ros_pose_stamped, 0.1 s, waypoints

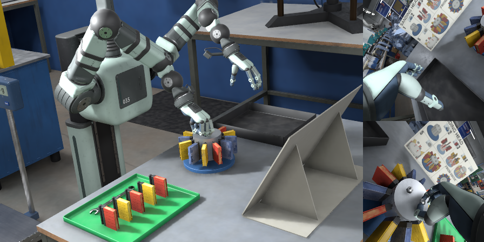R 457 -38 101, 0 0 -100, 100 -6 0, 4, tips 15 27 89, 15 50 91, 6 37 59, -8 34 53. L 442 242 184, 0 1 -100, -100 4 0, 81, tips 13 10 103, 18 -89 104, 3 -89 105, -11 -90 102. Base. Camera 1416 -1276 784, -60 71 -37, 79 61 -9
right_pose: {position: {x: 0.4572, y: -0.0380, z: 0.1007}, orientation: {x: 0.727, y: 0.687, z: 0.001, w: 0.001}}
right_gripper: {position: 0.0036}
right_thumb: {thumb_x: 0.0150, thumb_y: 0.0273, thumb_z: 0.0893}
right_index: {index_x: 0.0152, index_y: 0.0503, index_z: 0.0906}
right_middle: {middle_x: 0.0057, middle_y: 0.0367, middle_z: 0.0594}
right_ring: {ring_x: -0.0084, ring_y: 0.0338, ring_z: 0.0525}
left_pose: {position: {x: 0.4417, y: 0.2425, z: 0.1836}, orientation: {x: -0.694, y: 0.720, z: 0.004, w: 0.004}}
left_gripper: {position: 0.0806}
left_thumb: {thumb_x: 0.0126, thumb_y: 0.0103, thumb_z: 0.1033}
left_index: {index_x: 0.0177, index_y: -0.0890, index_z: 0.1043}
left_middle: {middle_x: 0.0034, middle_y: -0.0895, middle_z: 0.1053}
left_ring: {ring_x: -0.0106, ring_y: -0.0901, ring_z: 0.1021}
base: {forward: 0.0000, left: 0.0000, turn_left: 0.000}

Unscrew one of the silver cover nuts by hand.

right_pose: {position: {x: 0.4589, y: -0.0382, z: 0.1014}, orientation: {x: 0.383, y: 0.924, z: 0.004, w: 0.003}}
right_gripper: {position: 0.0004}
right_thumb: {thumb_x: 0.0151, thumb_y: 0.0305, thumb_z: 0.0883}
right_index: {index_x: 0.0161, index_y: 0.0455, index_z: 0.0888}
right_middle: {middle_x: 0.0058, middle_y: 0.0368, middle_z: 0.0553}
right_ring: {ring_x: -0.0084, ring_y: 0.0338, ring_z: 0.0510}
left_pose: {position: {x: 0.4417, y: 0.2425, z: 0.1834}, orientation: {x: -0.694, y: 0.720, z: 0.004, w: 0.005}}
